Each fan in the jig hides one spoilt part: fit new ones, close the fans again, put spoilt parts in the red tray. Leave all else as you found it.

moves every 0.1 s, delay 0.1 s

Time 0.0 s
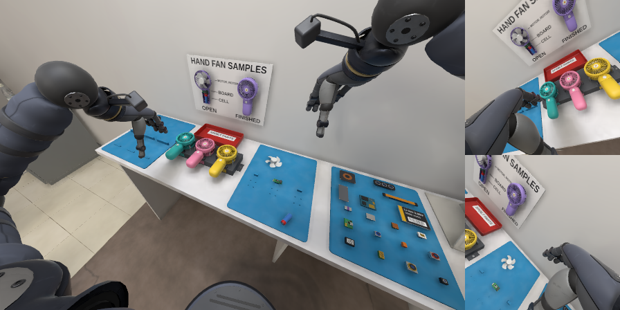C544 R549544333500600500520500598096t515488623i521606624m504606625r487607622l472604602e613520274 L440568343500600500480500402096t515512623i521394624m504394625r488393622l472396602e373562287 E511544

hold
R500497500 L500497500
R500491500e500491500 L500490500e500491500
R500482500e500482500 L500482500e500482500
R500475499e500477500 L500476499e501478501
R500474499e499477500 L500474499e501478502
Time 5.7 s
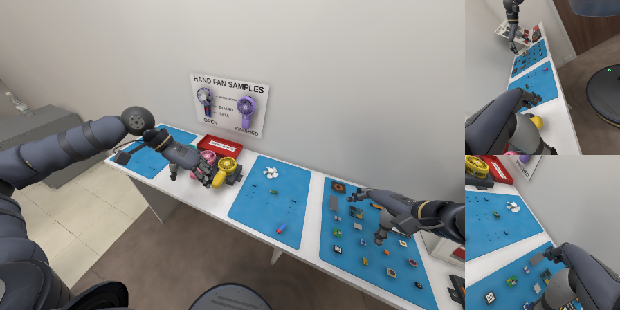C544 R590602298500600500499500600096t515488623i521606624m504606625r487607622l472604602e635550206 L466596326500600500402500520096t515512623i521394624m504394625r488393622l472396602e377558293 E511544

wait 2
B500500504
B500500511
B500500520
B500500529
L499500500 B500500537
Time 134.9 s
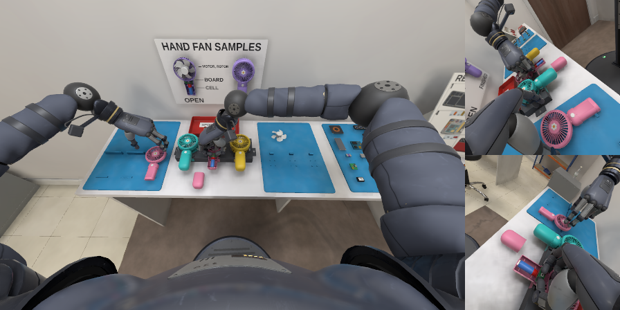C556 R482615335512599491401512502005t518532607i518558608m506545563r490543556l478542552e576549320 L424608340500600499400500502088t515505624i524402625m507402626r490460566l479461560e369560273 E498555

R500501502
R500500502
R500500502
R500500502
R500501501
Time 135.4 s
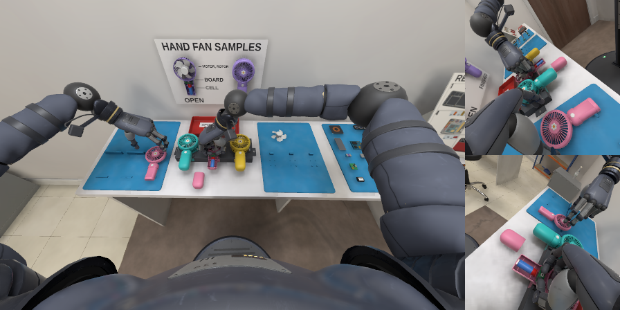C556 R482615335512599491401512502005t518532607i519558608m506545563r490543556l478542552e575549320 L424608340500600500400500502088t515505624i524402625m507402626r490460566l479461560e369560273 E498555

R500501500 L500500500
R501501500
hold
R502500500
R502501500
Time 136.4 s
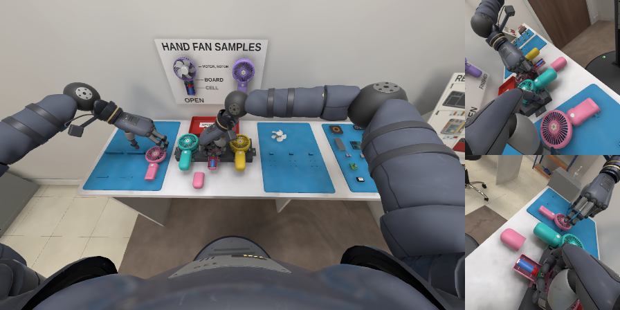C556 R483616335512599491401512502005t518532607i518559608m506545563r490543556l478542552e576549320 L424608340500600500400500502088t515505624i524402625m507402626r490460566l479461560e369560273 E498555

R500501500t499505497i501494497
R500500500t500501500i500499500
Rt500498500i500501500
R500500500t500496501i500503500
R500499500t500495501i499504500
R500497500t500498500i499505500m500499502r500499501l500499501
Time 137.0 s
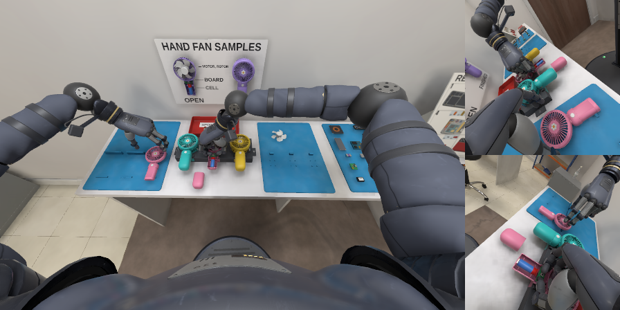C556 R483616335512599491401512502008t518530608i518560608m506545563r490543556l478542552e576549320 L424608340500600499400500502088t515505624i524402625m507402626r490460566l479461560e369560273 E498555

R500495500499500502500t500501499m500499505r500498504l501498503
R501493500498500504500m500498507l500499502
R501493500497500505500m500499507r500497504l501499505
R501494500497500504500m500500506r500499506
Rl501499504
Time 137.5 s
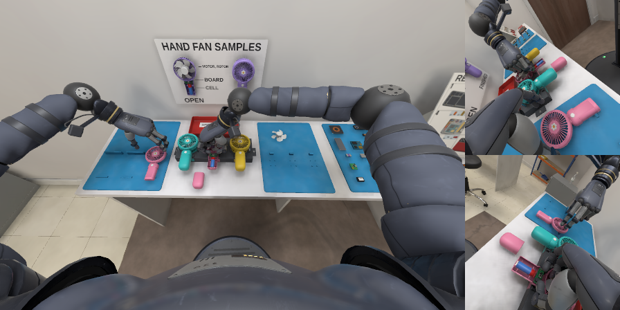C556 R483613335506599488400507502009t518529607i517564608m506543571r490540561l478540556e578550319 L424608340500600500400500502088t515505624i524402625m507402626r490460566l479461560e369560273 E498555

R500499500
Rm500500501l500500502
hold
R499500500l500500501
R495500499
R490500498e490495503
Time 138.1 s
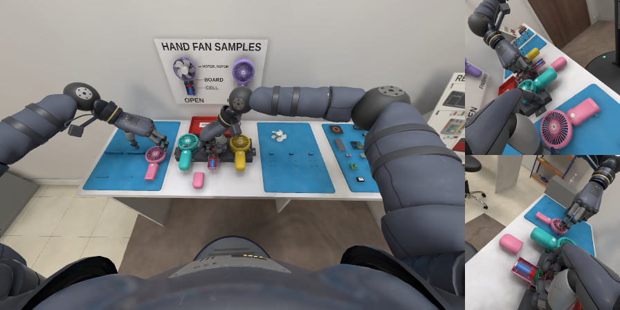C556 R482612335506599487400506502009t518530607i517565608m507543574r490540566l479539560e578551319 L424608340500600499400500502088t515505624i524402625m507402626r490460566l479461560e369560273 E498555

R488500499e489497503
R489501500e491501502
R494505499e495503501
R498506499
R500507500
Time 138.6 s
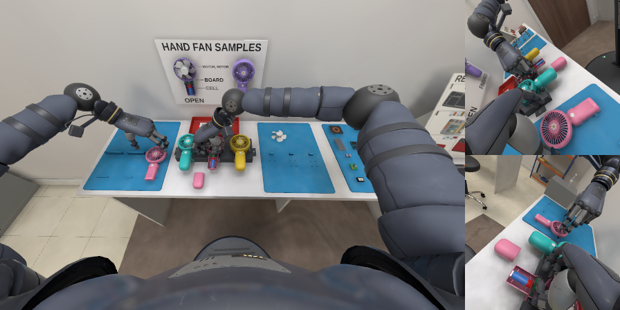C556 R478614335506599487400506502009t518530607i517565608m507543574r490540566l479539560e574551320 L424608340500600499400500502088t515505624i524402625m507402626r490460566l479461560e369560273 E498555

R500506500
R501508500
R501510500
R501514500
R500518499500500500500
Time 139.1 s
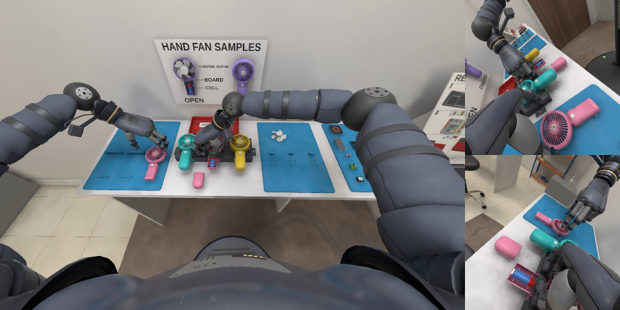C556 R477616336505599488400506502009t518530605i517565608m507543574r490540566l479539560e573552321 L424608340499600500400499502088t515505624i524402625m507402626r490460566l479461560e369560273 E498555

R499517499 L498501501
Rt498499503
hold
Rt498499504
Rt497494506i499503500 L499502502
R498511499t497493506 L499508503501499499500
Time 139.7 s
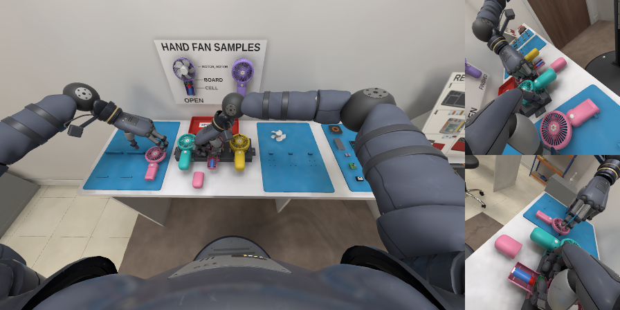C555 R477617336506599488400506502008t518531603i517565608m507543574r490540566l479539560e572553321 L424608340499600500400499502088t515505624i524402625m507402626r490460566l479461560e368560274 E498555

R498506499t497492507i500503500 L498515504
R500504500t497492506 L498519504501499499500
R502502500 L501521503
R504502500 L502518501
R504500501 L501514500
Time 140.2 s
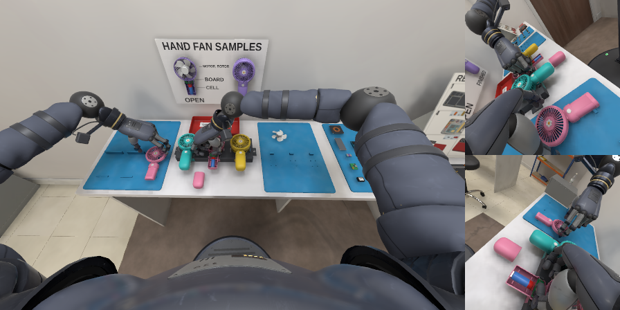C556 R477615335506599488400506502014t516526607i517568608m507543574r490540566l479539560e573552321 L424615341501600501400501501088t515505624i524402625m507402626r490460566l479461560e369562272 E498555

R503492501 L500507501
R502483501t500495502e503487500 L501503500
R501470500t501500499 L501500500
R500463499t502503497
R499467499t502504497
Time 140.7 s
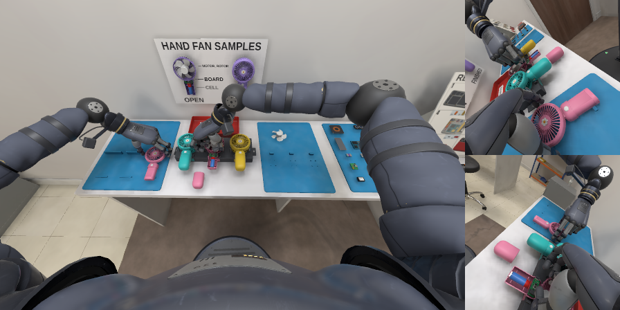C556 R478608335505599488400506502019t515522610i517568608m507543574r490540566l479539560e574547320 L424619341501600501400501501088t515505624i524402625m507402626r490460566l479461560e369563272 E498555

R500478500t501503498 L500500499
R500489500 L499500499
hold
hold
hold
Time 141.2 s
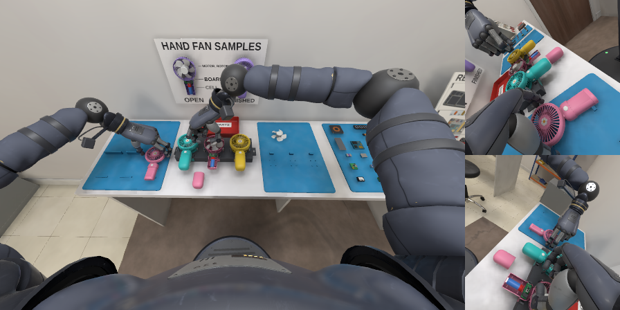C556 R478598335505599488400506502015t517526607i517568608m507543574r490540566l479539560e575543320 L424619341501600501400501501088t515505624i524402625m507402626r490460566l479461560e369563272 E498555

R509500499500502500500 Lt500494500i500507500m500504499
R519499497501504500500
R532499495502507500500e534493489 L501500500t500495500i500506500m500505500
R542499494502509500500e544489483 Lt500495500i500507500m500506500
R548499493502510501500 L501500500t500494500i500507500
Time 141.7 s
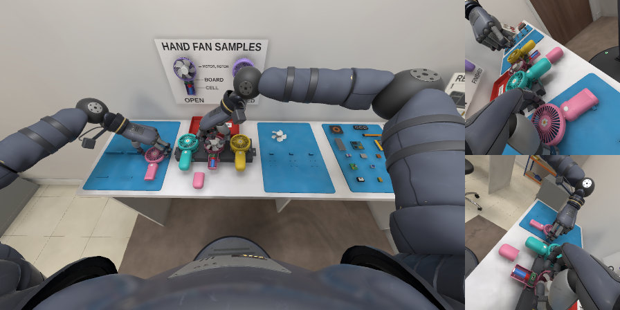C556 R490598333504599489401505512015t517526607i517568608m507543574r490540566l479539560e588541315 L424619341501600501400501501076t515499624i524410625m507408625r490460566l479461560e369563272 E498555

R550499493502510500500 Lt500499500i500501500m500505500
R550498493502510500500 Lm500505500
R550498492502511500500e545496466 Lm500501500
R550498492502511500500e543496462 Lt501491501i499506501m500502500r500500499l500500499
R550499492502511500500 Lt501483501i499509501m500505500r500500497l501500497
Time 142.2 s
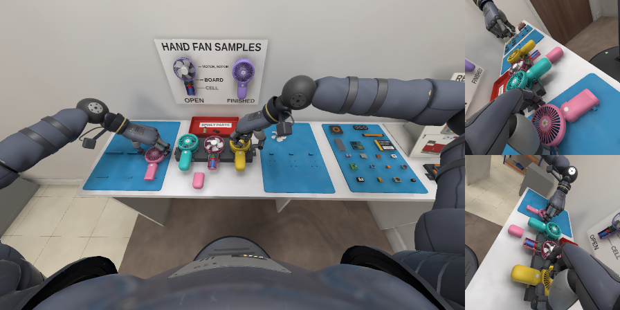C556 R514597329502600493404504529015t517526607i517568608m507543574r490540566l479539560e609539302 L424619341501600501400501501074t515500624i524410625m507411625r490460566l479461560e369563272 E498555

R550499492502510499500 Lt501478500i499511500m499508499
R550498493502510499500 Lt501480499r500500497
R550498493502510500500 L500499500m500508499r500500497l501500497
R549499493502511500500 L500497500
R547499493502510500500 L500491500i500511500r500500497e499492501
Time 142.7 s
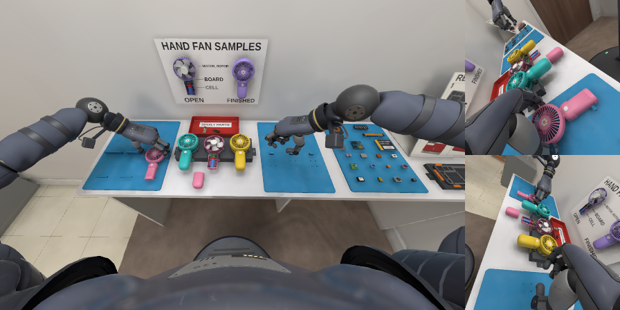C556 R541596325500600497412501548015t517526607i517568608m507543574r490540566l479539560e628541277 L424619341501600501400501501068t515495624i524412625m506412625r490460562l479461555e369563272 E498555

R543499494501509500500 L500484500t500484500r500500497l500500498e499491501
R532499495501507499500 L500475500499500500500
R521500497501505499500 L500471500499501500500
R511500499 L500474501i499509500r500499498l500499499
L500482500499501500500
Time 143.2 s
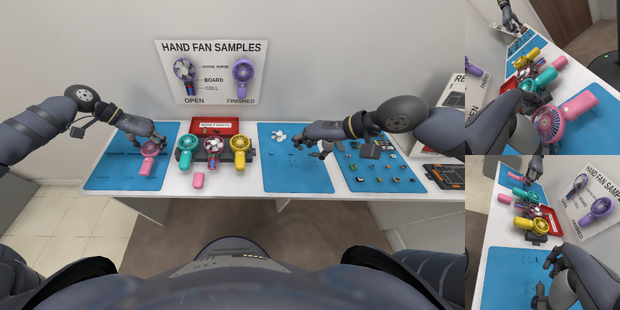C556 R559596323500600500419500559015t517526607i517568608m507543574r490540566l479539560e636545255 L424607341501600501400501502067t514495625i524413625m507413625r491460558l479461553e369559273 E498555

L500491500
L500497500r499499499l500499499
hold
hold
L505494501r500498499l500499499
L512488502
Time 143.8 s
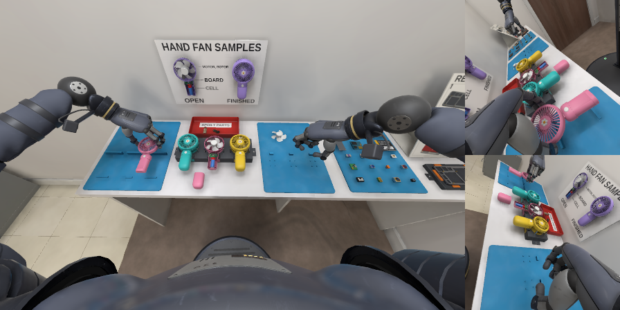C556 R559596323500600500419500559015t517526607i517568608m507543574r490540566l479539560e636545255 L424604341501600500400501503067t514495625i524413625m507413625r490459557l478459552e369559273 E498555

L526488503
L539492505
L547497506500499501500e514501524
L550499507e516501525
L551499506e520502528
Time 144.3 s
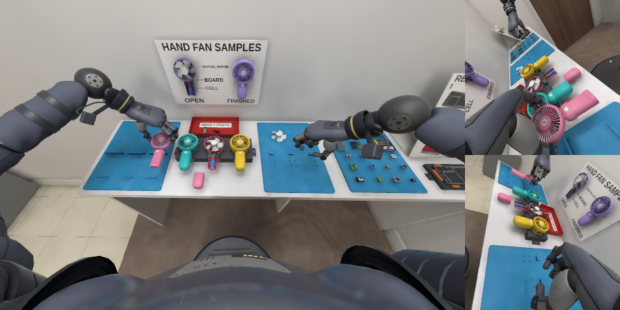C556 R559596323500600500419501559015t517526607i517568608m507543574r490540566l479539560e636545255 L442600343500600500400500502067t514495625i524413625m507413625r490457556l478458551e375559284 E498555

L551498506
L551499506
L550499507
L550500507
L547503506e528500524
